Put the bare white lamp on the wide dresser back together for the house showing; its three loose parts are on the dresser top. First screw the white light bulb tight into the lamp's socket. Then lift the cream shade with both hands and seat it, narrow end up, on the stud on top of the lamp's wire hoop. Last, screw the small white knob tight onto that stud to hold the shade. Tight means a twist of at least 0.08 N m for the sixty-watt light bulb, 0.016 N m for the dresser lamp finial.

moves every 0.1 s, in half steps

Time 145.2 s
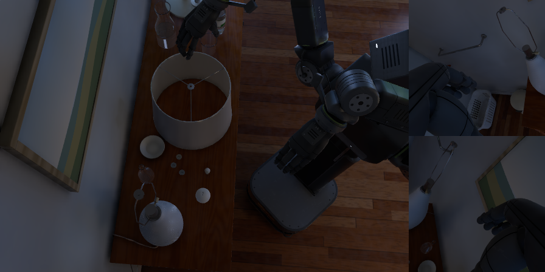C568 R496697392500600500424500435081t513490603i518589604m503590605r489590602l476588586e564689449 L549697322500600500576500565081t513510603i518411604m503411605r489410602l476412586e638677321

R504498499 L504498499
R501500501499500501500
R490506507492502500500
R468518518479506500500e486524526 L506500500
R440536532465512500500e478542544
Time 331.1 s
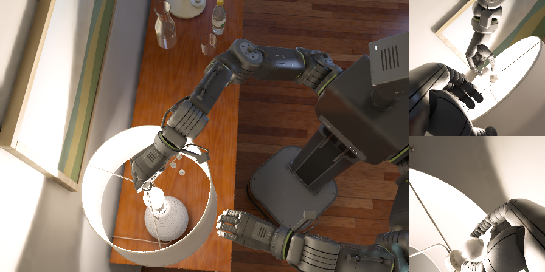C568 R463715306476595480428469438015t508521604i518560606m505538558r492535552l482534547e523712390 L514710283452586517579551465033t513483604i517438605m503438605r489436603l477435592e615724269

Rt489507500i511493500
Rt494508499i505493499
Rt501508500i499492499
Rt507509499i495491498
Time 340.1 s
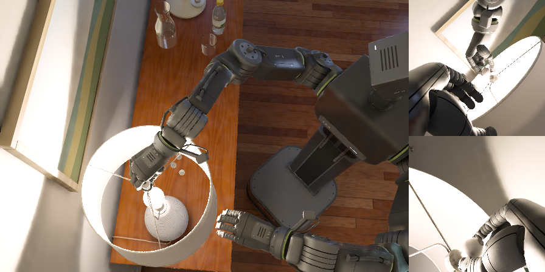C568 R463715306476595480428469438013t513523605i512558606m506538563r492535557l482534550e523712390 L514710283452586518579551465033t513483604i517438605m503438605r489436603l477435592e615724269

Rt493499500i507502500
Rt487503500i512497500
Rt485506500i513494500
Rt491508499i508493499
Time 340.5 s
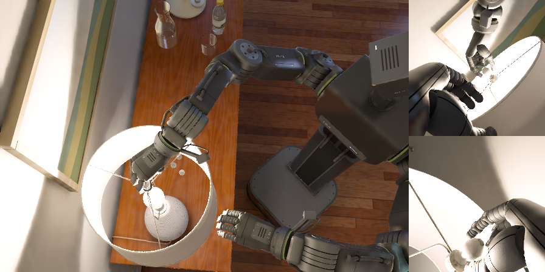C568 R463715306476595480428469438012t502523605i524557606m506538563r492535557l482534550e523712390 L514710283452586518579551465033t513483604i517438605m503438605r489436603l477435592e615724269

Rt499509499i501492499
Rt506510499i496491498
Rt508509499i495490498
Rt508505500i496494499
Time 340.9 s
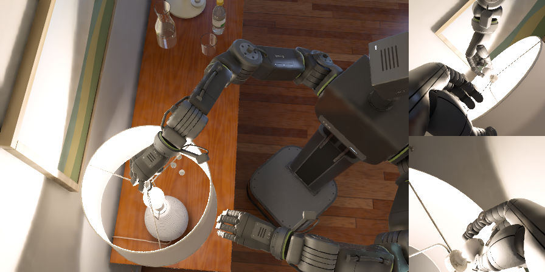C568 R463715306476595480428469438000t500531604i525551605m506538563r492535557l482534550e523712390 L514710283452586518579551465033t513483604i517438605m503438605r489436603l477435592e615724269

Rt508504500i496494499
Rt508504500i495495498
Rt509504499i494494498
Rt509505498i493494497
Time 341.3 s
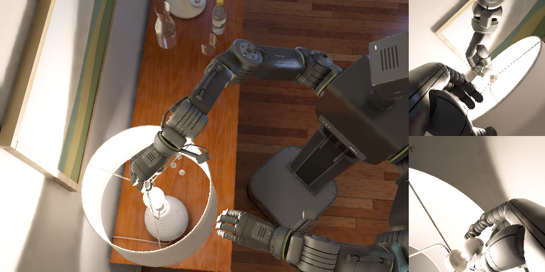C568 R463715306476595480428469438004t504529605i521553606m506538563r492535557l482534550e523712390 L514710283452586518579551465033t513483604i517438605m503438605r489436603l477435592e615724269

Rt510505498i494493497
Rt510507498i495493498
Ri497492498
Rt506509498
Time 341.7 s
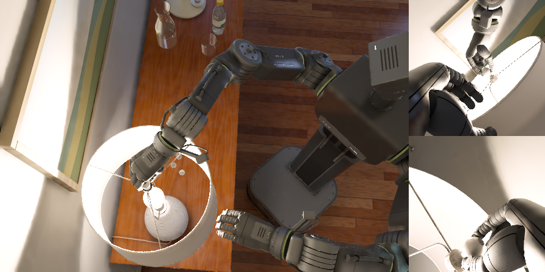C568 R463715306476595480428469438008t511526605i514555606m506538563r492535557l482534550e523712390 L514710283452586518579551465033t513483604i517438605m503438605r489436603l477435592e615724269

Rt502498500i498502500
Rt502495500i499505500
Rt500495500
Rt495497500i504503500
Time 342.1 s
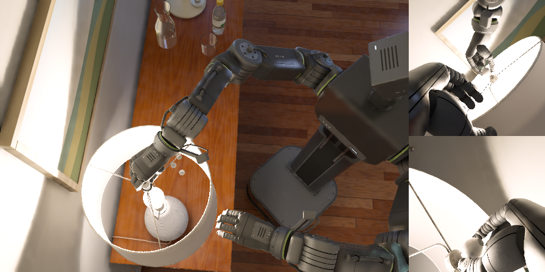C568 R463715306476595480428469438014t513522605i512559606m506538563r492535557l482534550e523712390 L514710283452586518579551465033t513483604i517438605m503438605r489436603l477435592e615724269

R504500502t489501500i510499500
Rt486505500i514495500
Rt489508499i510493499
Rt496508499i504492499
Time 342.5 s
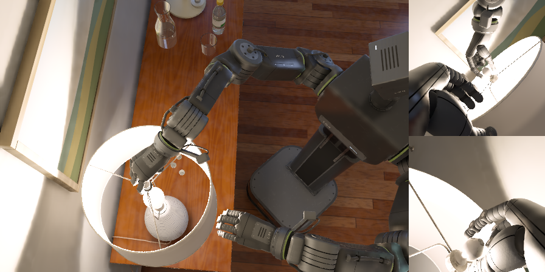C568 R463715306476595480428469438010t499524605i526556606m506538563r492535557l482534550e523712390 L514710283452586518579551465033t513483604i517438605m503438605r489436603l477435592e615724269

Rt503510499i497491498
Rt508510499i495490498
Rt508506500i495493499
Rt508504500i496494499
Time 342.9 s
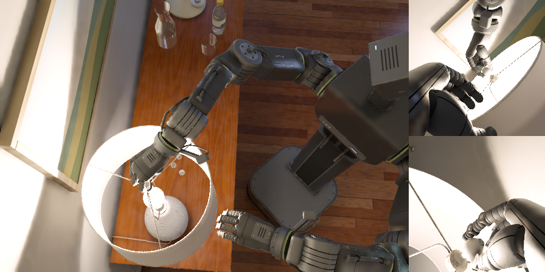C568 R463715306476595480428469438001t501531605i524551606m506538563r492535557l482534550e523712390 L514710283452586518579551465033t513483604i517438605m503438605r489436603l477435592e615724269

Ri495495498
Rt508504499
Rt508504498i494494497
Rt509505498i494494498
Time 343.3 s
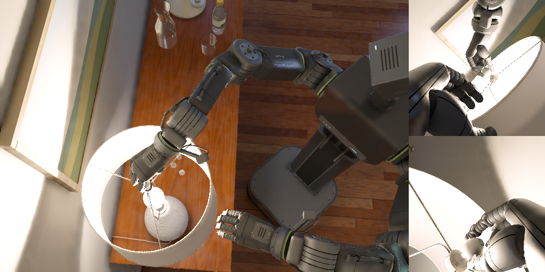C568 R463715306476595480428469438005t504528605i520553606m506538563r492535557l482534550e523712390 L514710283452586518579551465033t513483604i517438605m503438605r489436603l477435592e615724269

Rt510506498i494493498
Rt509507498i496492498
Rt508508498
Rt503499500i498501500
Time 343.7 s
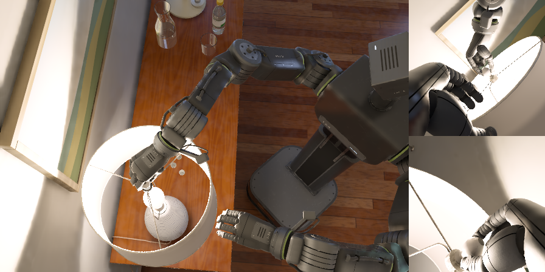C568 R463715306476595480428469438008t512525605i513555606m506538563r492535557l482534550e523712390 L514710283452586518579551465033t513483604i517438605m503438605r489436603l477435592e615724269

Rt502496500i499504500
Rt501495500i499505500
Rt497497499i502504499
Rt491499500i508501500
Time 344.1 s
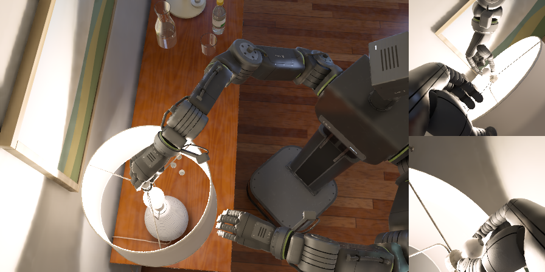C568 R463715306476595480428469438015t514521605i513559606m506538563r492535557l482534550e523712390 L514710283452586517579551465033t513483604i517438605m503438605r489436603l477435592e615724269

Rt486504500i513497500
Rt486507500i512494500
Rt493508499i507492499
Rt501509499i500491499
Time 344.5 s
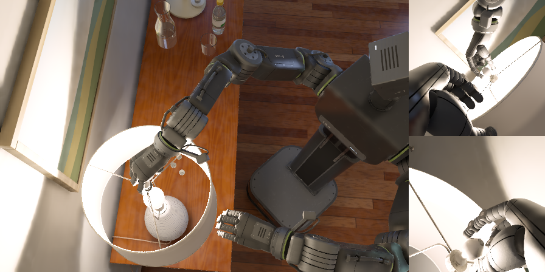C568 R463715306476595480428469438008t498526605i527554606m506538563r492535557l482534550e523712390 L514710283452586518579551465033t513483604i517438605m503438605r489436603l477435592e615724269

Rt507510499i495490498
Rt507509499i494491498
Rt507505500i495494498
Rt508504500i496495498
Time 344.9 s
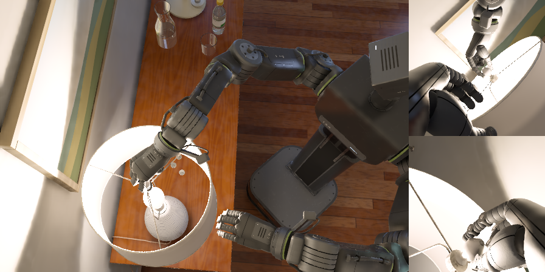C568 R463715306476595480428469438001t501531605i524551606m506538563r492535557l482534550e523712390 L514710283452586518579551465033t513483604i517438605m503438605r489436603l477435592e615724269

Rt509504499i496495498
Rt510505499i495495498
Rt510505498i494494497
Rt510506498i494493498
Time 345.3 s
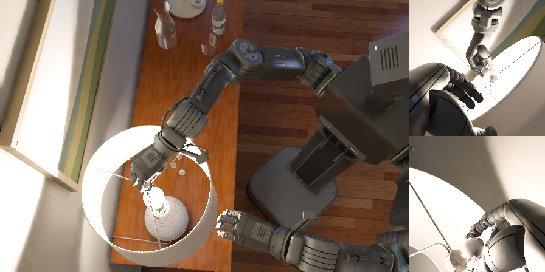C568 R463715306476595480428469438006t506527605i519554606m506538563r492535557l482534550e523712390 L514710283452586518579551465033t513483604i517438605m503438605r489436603l477435592e615724269

Rt509507498i494492498
Rt508508498
hold
Rt502497500i499503500
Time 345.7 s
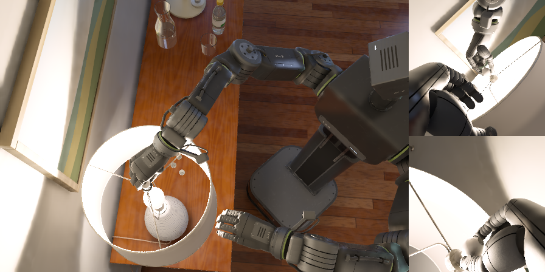C568 R463715306476595480428469438008t513526605i512555606m506538563r492535557l482534550e523712390 L514710283452586518579551465033t513483604i517438605m503438605r489436603l477435592e615724269

Rt501495500i499506500
Rt499495500i500505500
Rt494498500i506503500
Rt488502500i512498500
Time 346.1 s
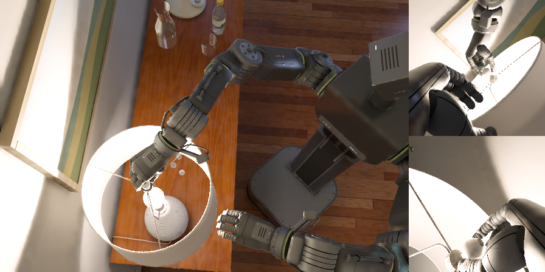C568 R463715306476595480428469438016t512521605i513560606m506538563r492535557l482534550e523712390 L514710283452586517579551465033t513483604i517438605m503438605r489436603l477435592e615724269

Rt486506500i514494500
Rt490508499i509493499
Rt498509499i502492499
Rt504510499i496491498
